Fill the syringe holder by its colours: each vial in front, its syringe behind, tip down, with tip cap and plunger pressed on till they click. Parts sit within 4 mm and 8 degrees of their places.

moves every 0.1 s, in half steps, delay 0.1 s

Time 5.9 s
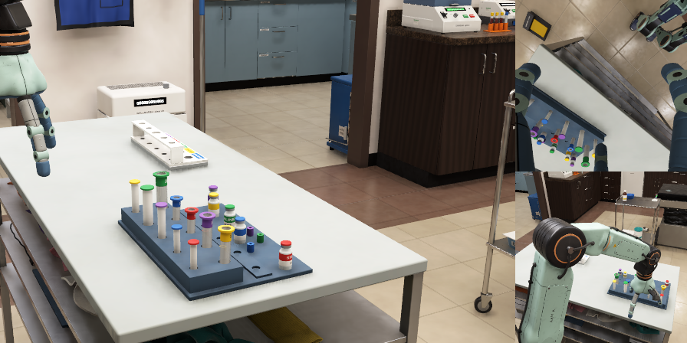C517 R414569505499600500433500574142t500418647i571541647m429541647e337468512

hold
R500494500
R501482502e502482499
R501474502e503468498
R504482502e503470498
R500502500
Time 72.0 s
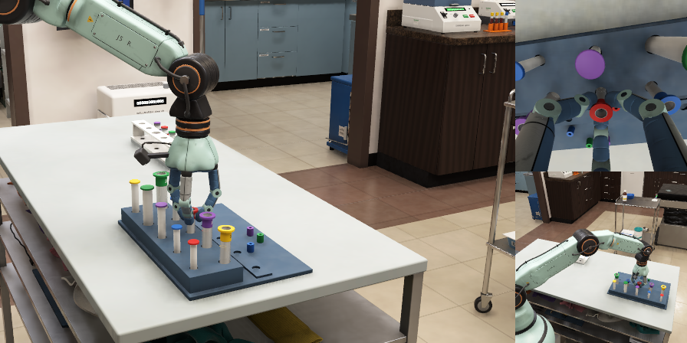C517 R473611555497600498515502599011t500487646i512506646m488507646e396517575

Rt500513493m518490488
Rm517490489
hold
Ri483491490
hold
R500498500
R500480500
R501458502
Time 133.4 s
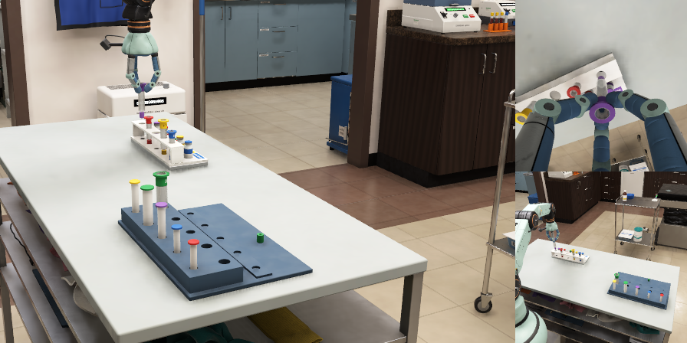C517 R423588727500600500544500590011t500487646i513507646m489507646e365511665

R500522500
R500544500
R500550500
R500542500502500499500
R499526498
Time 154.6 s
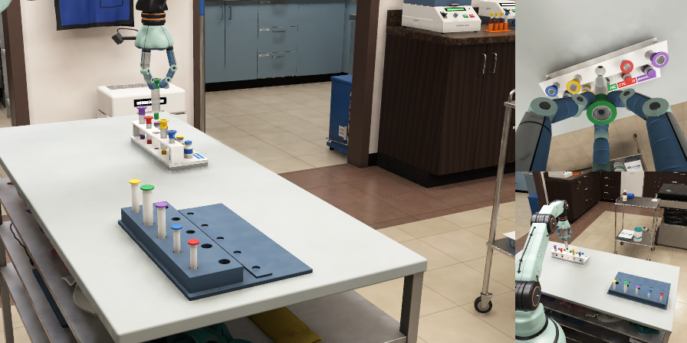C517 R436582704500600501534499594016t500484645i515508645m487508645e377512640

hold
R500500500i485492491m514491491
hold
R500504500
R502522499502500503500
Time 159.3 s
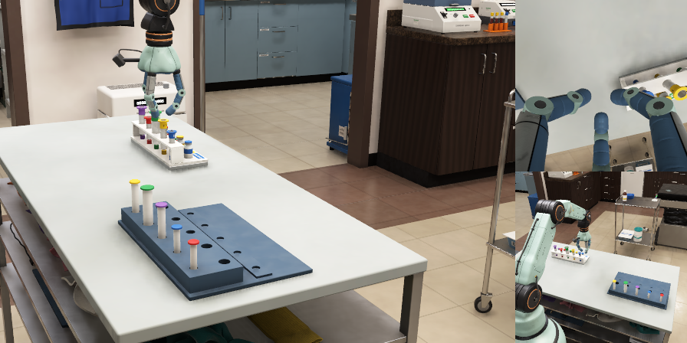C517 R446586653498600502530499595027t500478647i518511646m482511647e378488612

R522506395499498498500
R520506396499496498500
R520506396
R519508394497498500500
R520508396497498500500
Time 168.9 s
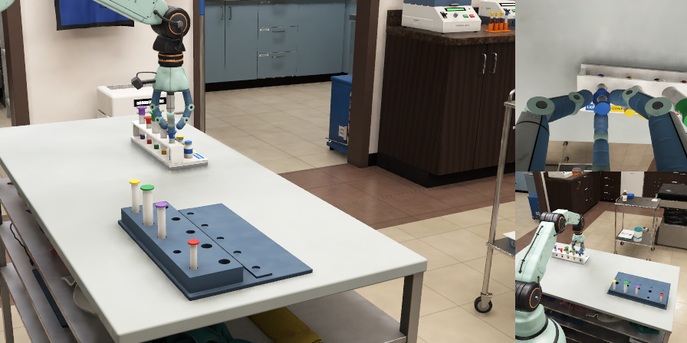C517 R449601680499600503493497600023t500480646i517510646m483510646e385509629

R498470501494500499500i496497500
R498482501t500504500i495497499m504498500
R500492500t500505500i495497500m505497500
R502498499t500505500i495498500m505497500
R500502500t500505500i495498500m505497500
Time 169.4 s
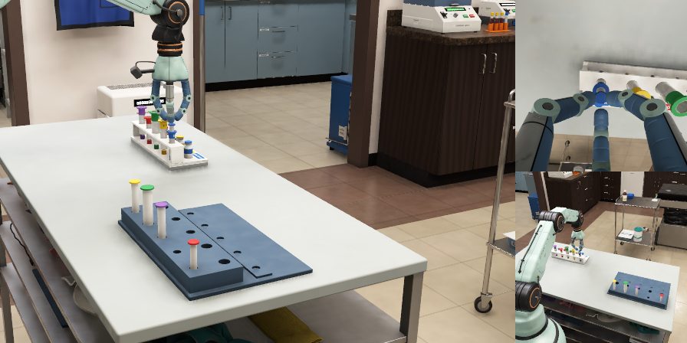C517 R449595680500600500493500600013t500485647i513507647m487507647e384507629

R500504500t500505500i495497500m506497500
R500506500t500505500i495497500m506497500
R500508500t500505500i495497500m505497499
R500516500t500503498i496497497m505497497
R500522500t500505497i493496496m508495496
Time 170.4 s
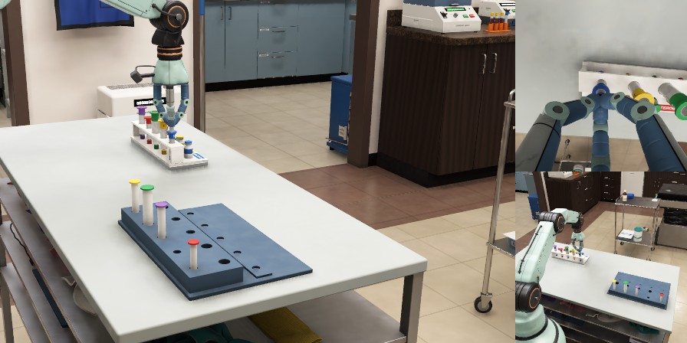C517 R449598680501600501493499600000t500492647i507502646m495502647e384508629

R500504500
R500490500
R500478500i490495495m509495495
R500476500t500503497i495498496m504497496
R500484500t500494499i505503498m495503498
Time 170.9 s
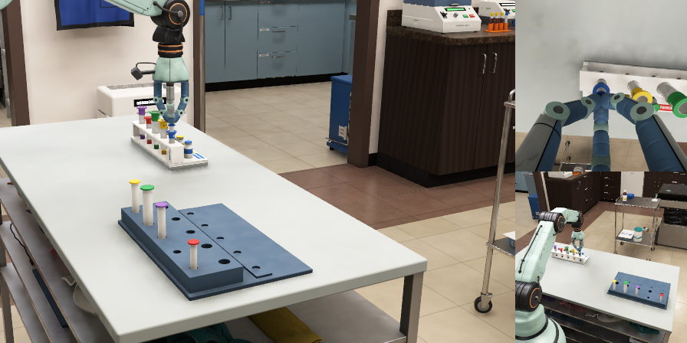C517 R449595680500600500493500600000t500492647i507503647m494503648e384507629

R500494500t500488499i511507499m488507499
R500498500t500488500i511507500
Ri508505501
hold
R501500494m498502500
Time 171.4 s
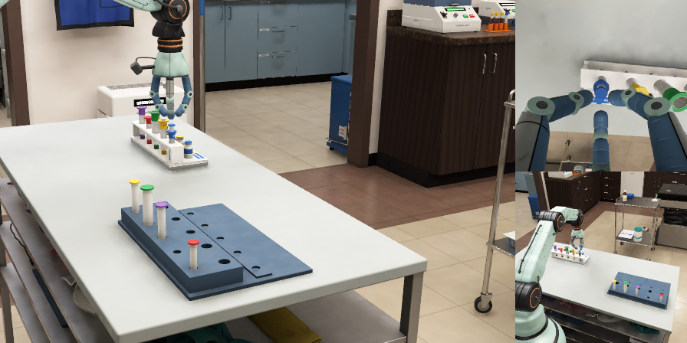C517 R449593680500600500493500600023t500480646i517510646m483509646e384506629

R505496476
R509490451
R512492425
R516496404
R519500394
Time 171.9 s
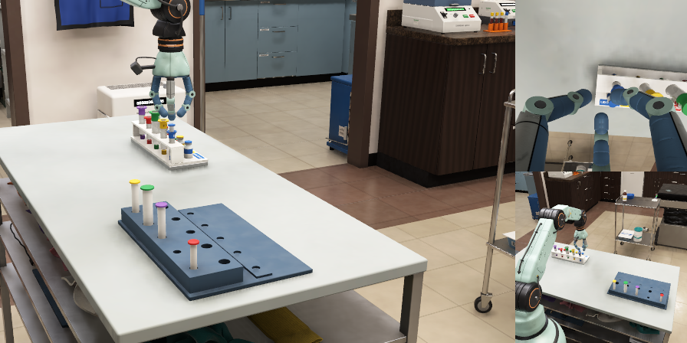C517 R451592670500600500493500600026t500479646i518510646m482511646e383501623

R519502394500502500500
R519504394500506500500
R519504394497508500500
R519506391497508500500
R521506393500508500500
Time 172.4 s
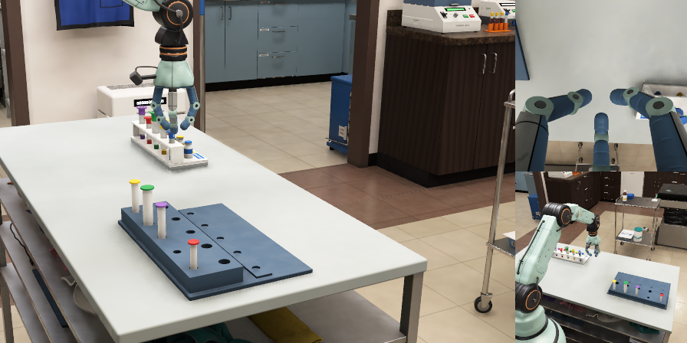C517 R456592641500600500496500600026t500479646i518510646m482511646e384492609

R519506394500506500500
R519506394498506501500
R519506397498506501500
R519508394499506498500
R519506394499504498500
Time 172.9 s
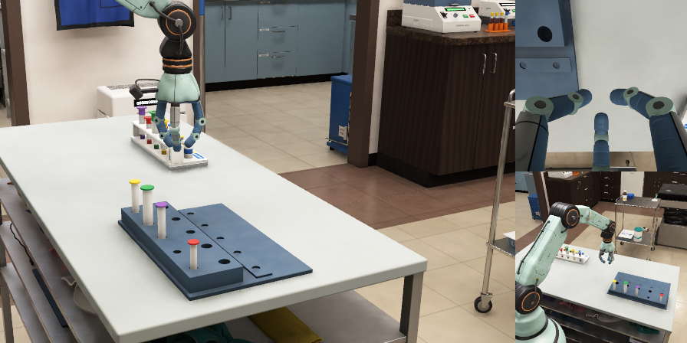C517 R461594611499600501503500600026t500479646i518510646m482511646e387490596

R519506394497504500500
R519508394498504501500
R519508394500504500500
R518508393499506498500
R518506393499506498500
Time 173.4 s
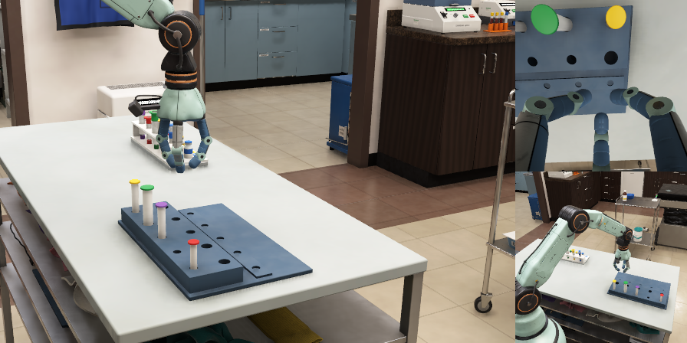C517 R466596582499600501507499600026t500479646i518510646m482511646e390491582

R517506395498504501500
R520508396498504501500
R520508396499504498500
R519506394499504498500
R517506395499506498500
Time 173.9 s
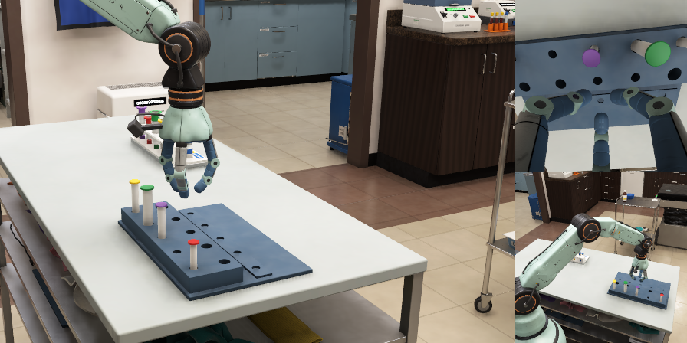C517 R471598552500600500511500599026t500479646i518510646m482511646e395498568

R517508395500506500500
R519508397498504501500
R518508403497504500500
R513506423499504498500
R508504447
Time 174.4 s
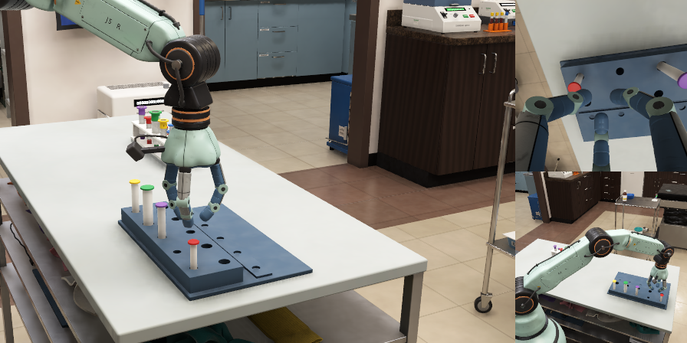C517 R476600524499600500516500599026t500479646i518510646m482511646e399511553

R505502474
hold
hold
hold
R498518501
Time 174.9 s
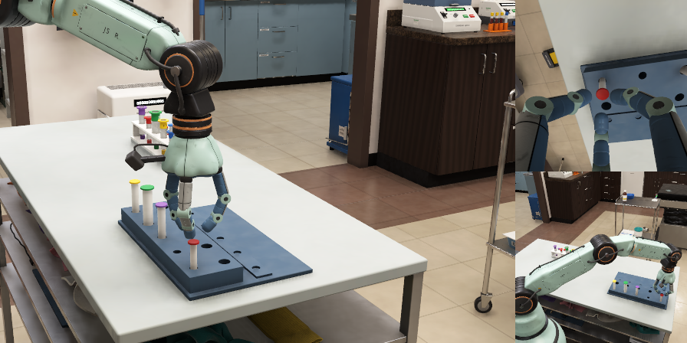C517 R477600517500600500517500599026t500479646i518510646m482511646e400516549

R498534501
R500538503
R501532502t500505500i495498500m504497500
R500520500t500503500i499500500m502499500
Rt500504499i494497498m506496498
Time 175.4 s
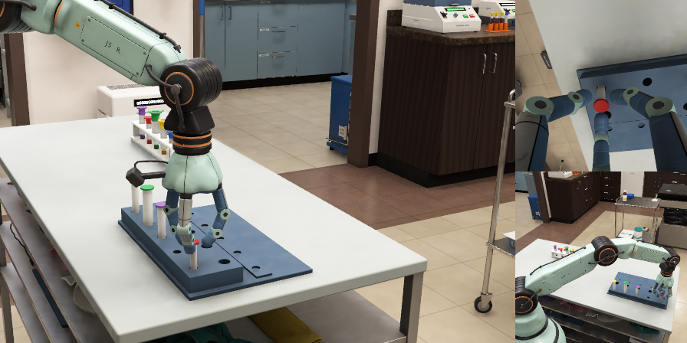C517 R477607517500600500517500599024t500480646i517510646m482511646e401518549

R500502500t500504500i496497500m504498500
Ri497498501
Rt500503501i498498501m502498501
Rt500504500i496498500m503498500
Rt500501500i497499499m502499499
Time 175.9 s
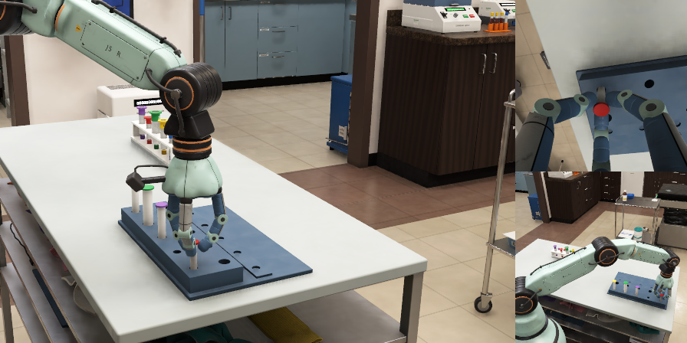C517 R477609517500600500517500599013t500486646i512507647m487507646e401519549

Rt500504498i493496497m506497497
Rt500507496i490494494m510494494
Rt500508496i490494494m510494494
R500496500
R500476500m509495495
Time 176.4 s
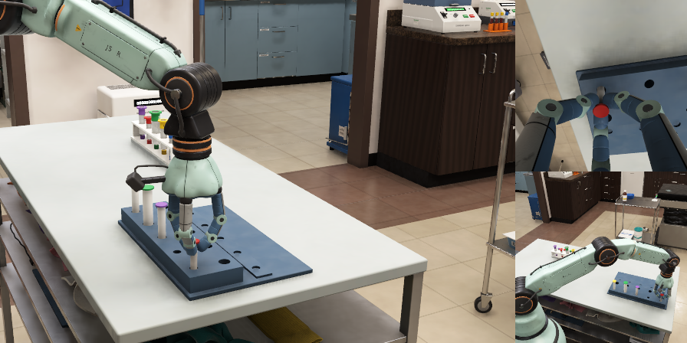C517 R477609517500600500517500599006t500489646i509505646m490506645e401519549

R498448501
R497422510
R495408524
R490416550
R486436575
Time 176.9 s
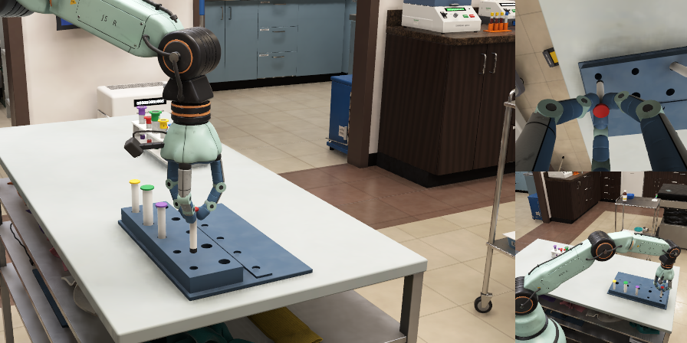C517 R476593520500600500517500599006t500489645i509505646m490506645e398510551

R481460593
R480480601
R480490604501498502500
R480494604
R480496604
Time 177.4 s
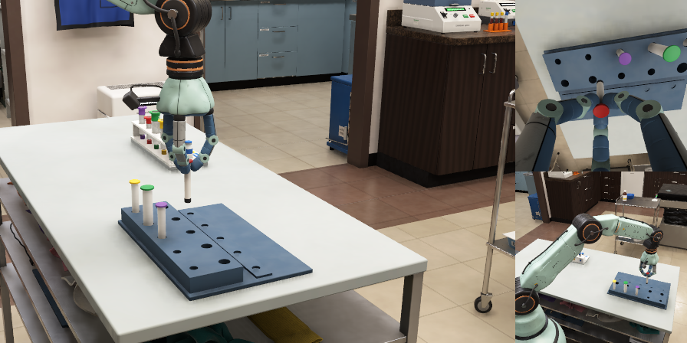C517 R471583545500600499516500599006t500489645i509505646m490506645e391494565

R479496607
R479494607
R478496605501498502500
R480496604
R480496604
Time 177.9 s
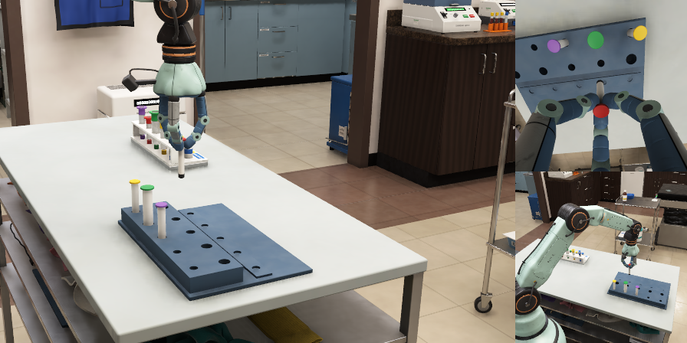C517 R466581574500600499515501599006t500489645i509505646m490506645e386486579

R479496607
R478496605502498499500
R480496604
R478496605
R480494604
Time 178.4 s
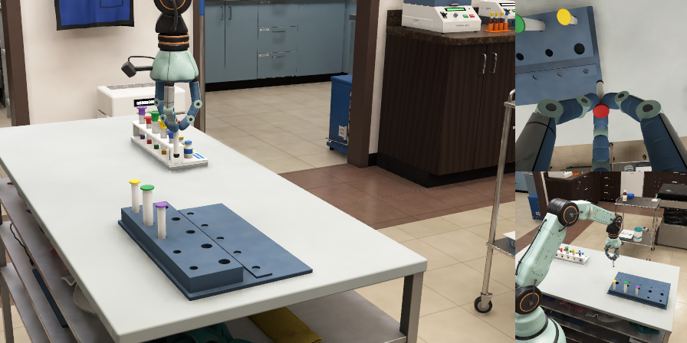C517 R460580603500600499514501599006t500489645i509505646m490506645e381483592

R480496604501498502500
R478496605
R479496607
R479496607
R479498607
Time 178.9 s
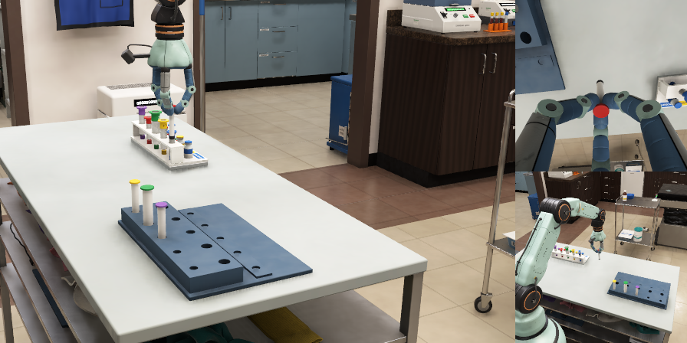C517 R454579632500600499513501599006t500489645i509505646m490506645e379485604

R478496605
R478496605503498500500
R480496604
R478498605
R479498603500498500500
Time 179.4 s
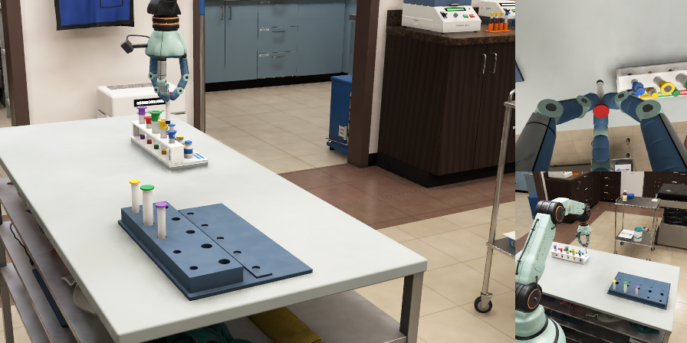C517 R449578662500600500513500599006t500489645i509505646m490506645e379491617

R481496596
R485496578
R489498553
R495500524
R499500506
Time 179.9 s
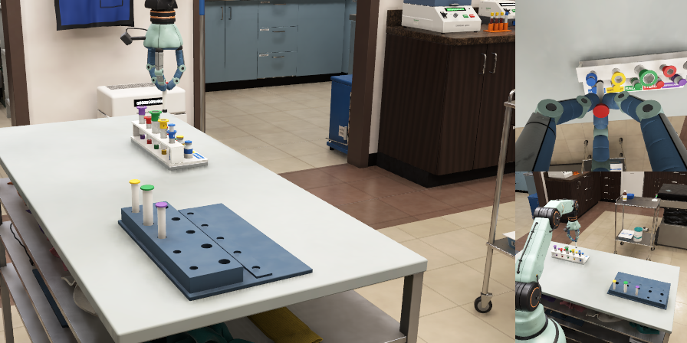C517 R444577685500600499512501599006t500489645i509505646m490506645e379501629

hold
hold
R500500500
B500503500
B500510500
B501517500
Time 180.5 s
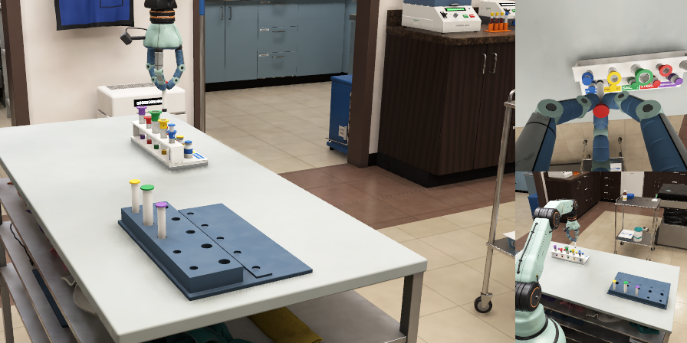C517 R444577686500600500512500599006t500489645i509505646m490506645e379502630

B501523500
B501528500
B501531500
B502532500
B502533500
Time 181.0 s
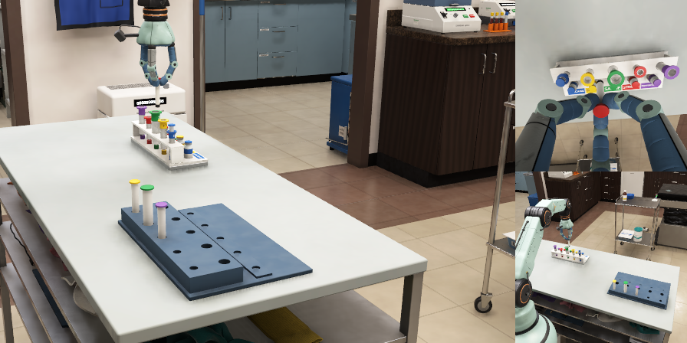C517 R437577699500600500512500599006t500489645i509505646m490506645e373502642

B501532500
B501529500
B501525500
B501520500
B501514500
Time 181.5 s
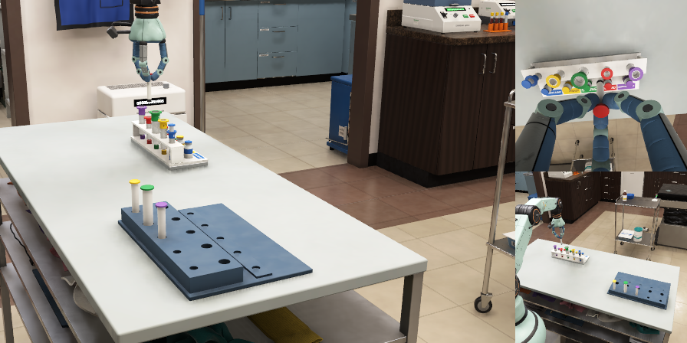C517 R430577714500600500512500599006t500489645i509505646m490506645e366502657

B500507500
hold
hold
hold
hold
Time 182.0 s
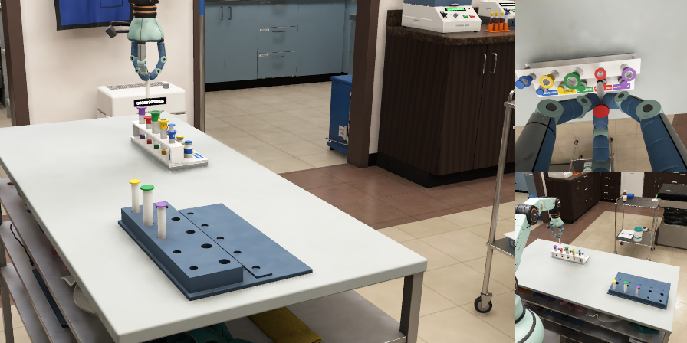C517 R429577716500600500512500599006t500489645i509505646m490506645e364502660

hold
hold
hold
R502516499
R502532499
R502536499
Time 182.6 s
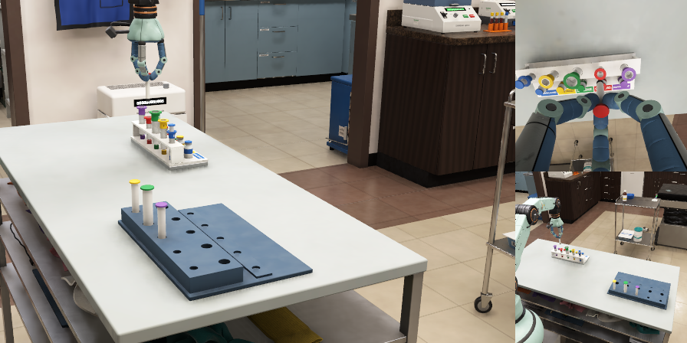C517 R429578716500600500512500599006t500489645i509505646m490506645e364502660

R502530499
R500518497
hold
hold
hold
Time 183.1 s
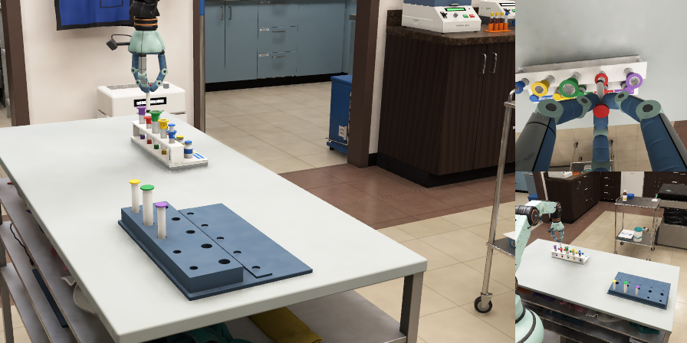C517 R429585715500600500512500599006t500489645i509505646m490506645e365503660

R501512502504500499500
R501524502506500498500
R500532500504500499500
R500536500
R499544498
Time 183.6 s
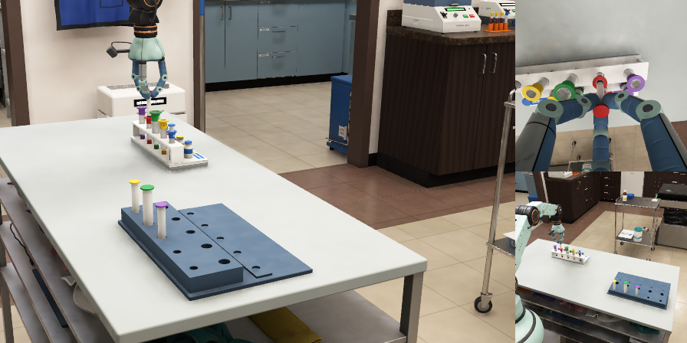C517 R429590716500600503512497599006t500489645i509505646m490506645e365503660

R500546500
R500542500
R500536500
R500520500
hold
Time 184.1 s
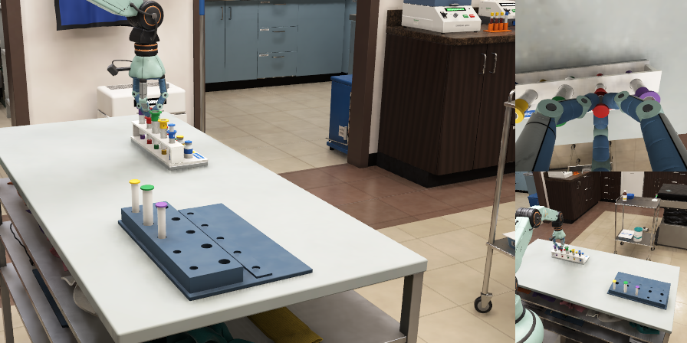C517 R429601716500600503512497599006t500489645i509505646m490506645e367507661

hold
Rt500505498i493496496m506496497
Rt500502499i498499499m502499499
Rt500499500i501501500m499501500
Rt500497500i503502500m497502500
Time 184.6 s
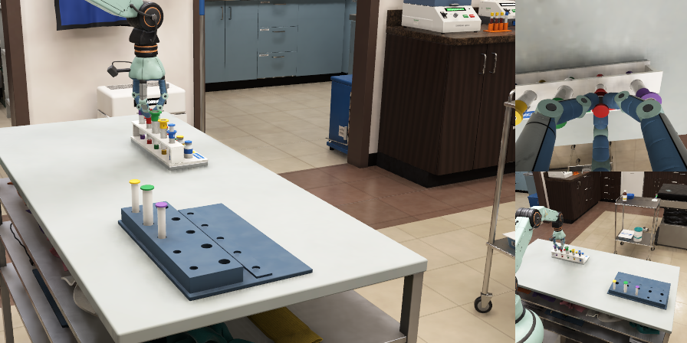C517 R429601716500600503512497599008t500488646i510505646m489506646e367507661

Rt500495500i504502500m496502500
Rt500493500i506504500m495503500
hold
Rt500497501m498502501
R500496500m499501501
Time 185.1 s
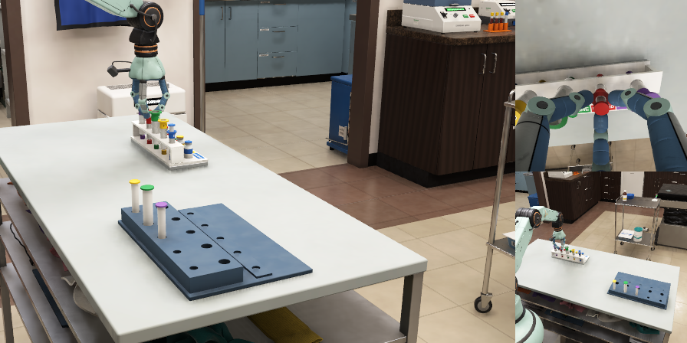C517 R429601716500600503512497599022t500481646i516509646m484509646e367507661

R500482500498500501500
R500468500496500501500t500505500i497498501m504498500
R500472500
R500482500497500500500t500505500i496498500m504497500
R500492500t500505500i495497500m504497500
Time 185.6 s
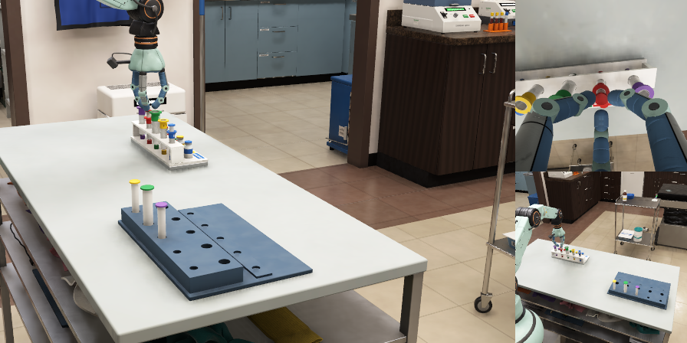C517 R429596715500600501512499599016t500484647i515509647m486508647e367506661

R500498500498500501500t500505500i495497500m504497500
R500502500t500505500i495497500m505497500
R500506500t500505500i495497500m505498500
R500506500t500505500i495497500m505497500
R500508500t500505500i495497500m505497500
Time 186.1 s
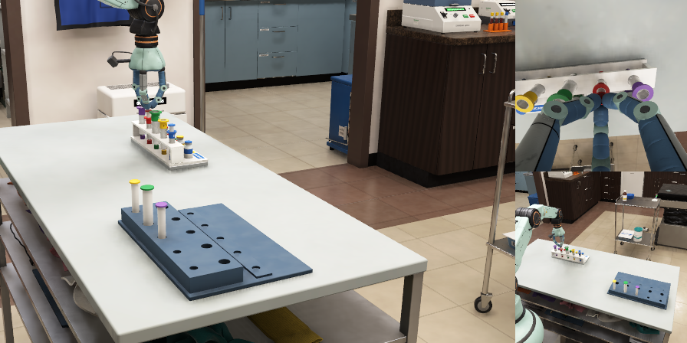C517 R429596715500600500512500599002t500492647i508505647m492505647e367507662

R500514500t500504498i494497497m506497497
R500522500t500506497i493496496m507496496
R500530500i493496496
R499536498t500508497i492495496m508495496
R499538498t500509496i491495495m509495495
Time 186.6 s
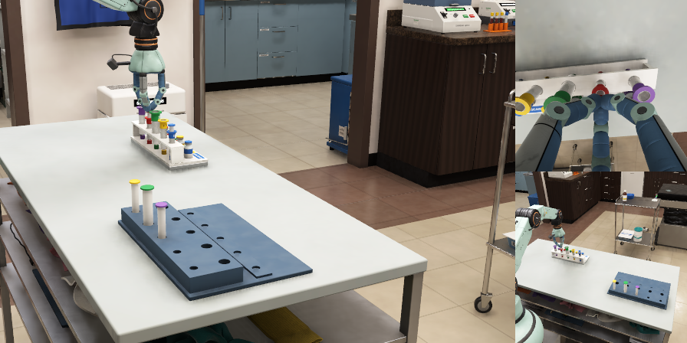C517 R429597716500600501512499599000t500493647i506503647m494503647e367508662

R500534500
R500520500
R500506500
R500490500
R500478500i491495496
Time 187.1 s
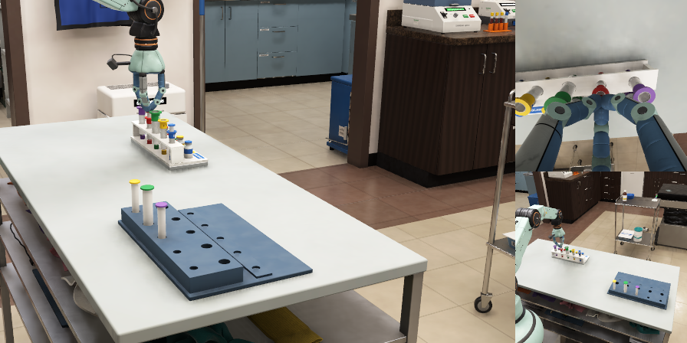C517 R429597716500600500512500599000t500494647i506504647m494504647e367508662

R500476500t500502498i496497497m504497497
R500484500t500492499i505502499m495502499
Rt500486499i511506499m489506499
Ri511506500m489506500
hold
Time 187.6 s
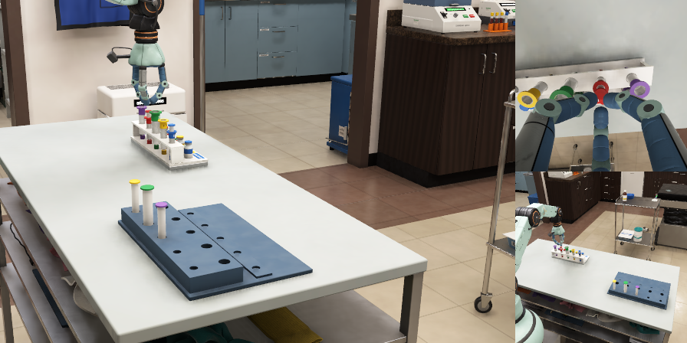C517 R429593716500600500512500599014t500484646i512507646m487507646e366506661

hold
R502494476t500497500i503502500m497502500
R506488451
R507490425i502501500
R510494406
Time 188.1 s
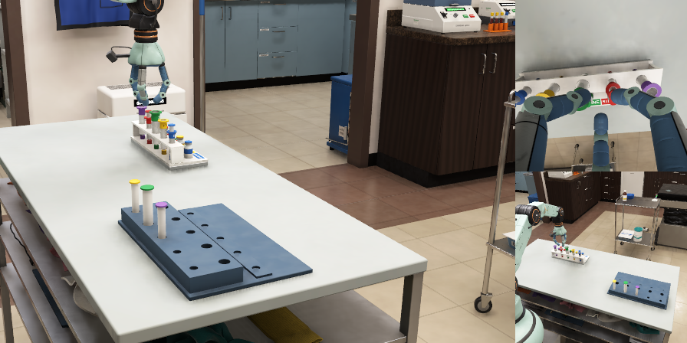C517 R430592708500600500512500599028t500478646i519511646m481511646e366502658

R511498397
R511500397
R510502396
R510502396
R512504395
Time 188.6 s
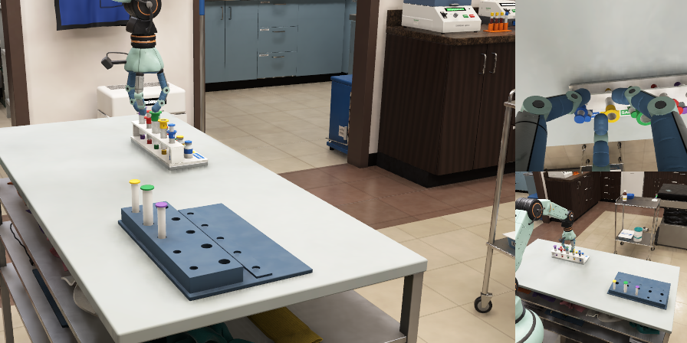C517 R433591680500600501512500599030t500477646i520511647m480511646e365490644

R513504396
R512504395
R510506396
R511506397
R512504395
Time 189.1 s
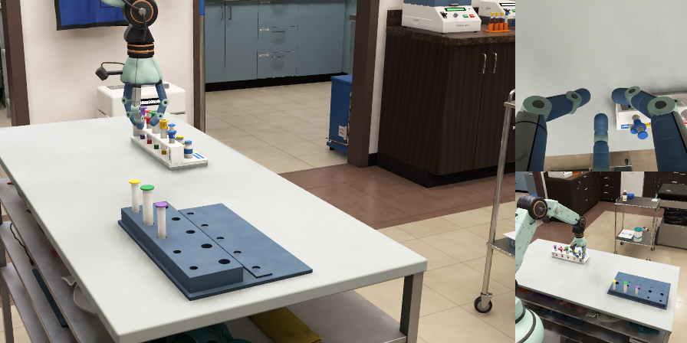C517 R436593651499600501512499599030t500477646i520511647m480511646e366485631

R510504396
R510506396
R513506396499500498500
R511506397
R510504396497500500500
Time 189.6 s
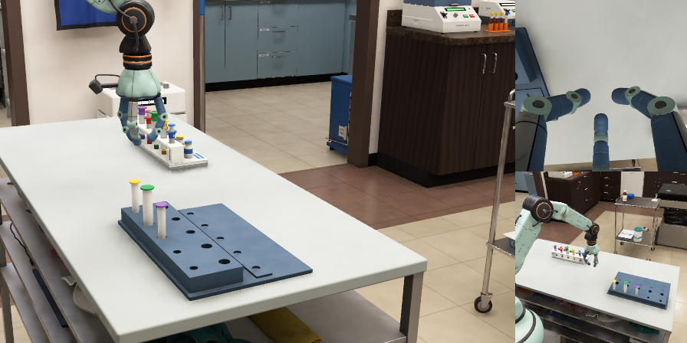C517 R439594622500600501512499599030t500477646i520511647m480511646e367483619

R511504393
R510506396
R511506397
R511506397
R509506404
